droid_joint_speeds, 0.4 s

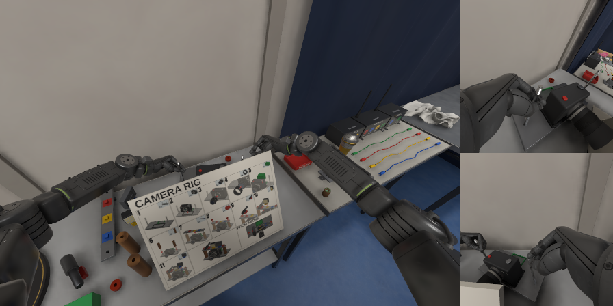R joints 57 25 -60 64 101 -42 6, 638 -23 987, -21 72 -66, 94 33 7, 0, tips 13 32 103, 20 40 105, 5 40 104, -8 35 50, -18 34 46. L joints 47 52 -67 66 137 -34 -11, 593 249 902, -5 -81 -58, -100 0 8, 0, tips 13 -39 103, 21 -41 105, 5 -40 105, -8 -34 51, -18 -33 46. Torso joints 792. Base. Camera 137 7 1466, 71 8 -70, 11 -99 0

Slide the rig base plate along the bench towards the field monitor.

[0.00, 0.00, -0.01, 0.02, -0.01, 0.01, 0.02, 0.99, 0.000, 0.000, 0.000, 0.000, 0.000, 0.000, 0.000, 0.000, 0.000, 0.000, 0.000, 0.000, 0.000, 0.000, 0.000, -0.11, 0.20, 0.03, 0.07, 0.19, 0.04, -0.11, 1.00, 0.000, 0.000, 0.000, -0.002, 0.004, -0.002, 0.000, 0.000, 0.000, 0.000, -0.002, -0.005, -0.001, -0.003, -0.006, 0.000, 0.000, -0.001, 0.000]
